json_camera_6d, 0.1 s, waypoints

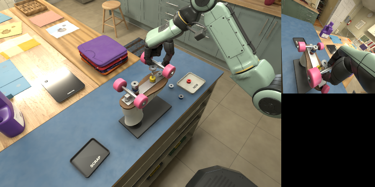R 63 -113 652, 3 64 77, -99 -7 9, 11, tips 20 34 148, 21 75 149, 8 52 80, -13 49 71. Camera 704, -3 -64 -76
{"arm": {"position": [0.063, -0.113, 0.652], "rotation": [-0.115, 0.763, -0.636, -0.993, -0.071, 0.094], "gripper": 0.011, "thumb": [0.020, 0.034, 0.148], "index": [0.021, 0.075, 0.149], "middle": [0.008, 0.052, 0.080], "ring": [-0.013, 0.049, 0.071]}}

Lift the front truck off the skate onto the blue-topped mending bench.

{"arm": {"position": [0.062, -0.128, 0.634], "rotation": [-0.114, 0.762, -0.638, -0.993, -0.069, 0.095], "gripper": 0.000, "thumb": [0.021, 0.046, 0.145], "index": [0.023, 0.065, 0.146], "middle": [0.008, 0.053, 0.077], "ring": [-0.013, 0.050, 0.068]}}
